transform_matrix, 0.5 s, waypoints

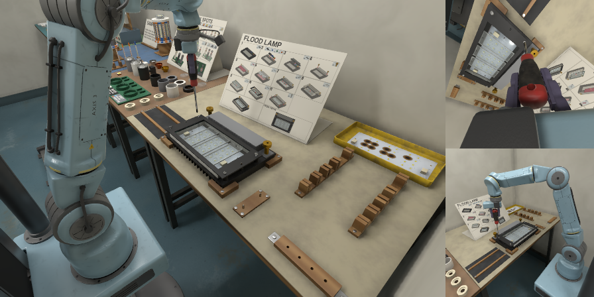R 494 177 233, 0 -1 -100, 61 79 0, 31. Base. Camera 99 -479 499, 48 63 -61, 78 -63 -3
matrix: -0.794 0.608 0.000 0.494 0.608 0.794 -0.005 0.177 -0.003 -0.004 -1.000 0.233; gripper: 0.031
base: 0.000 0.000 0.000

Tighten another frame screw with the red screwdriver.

matrix: -0.793 0.609 -0.001 0.499 0.609 0.793 -0.005 0.174 -0.002 -0.004 -1.000 0.217; gripper: 0.025
base: 0.000 0.001 0.000
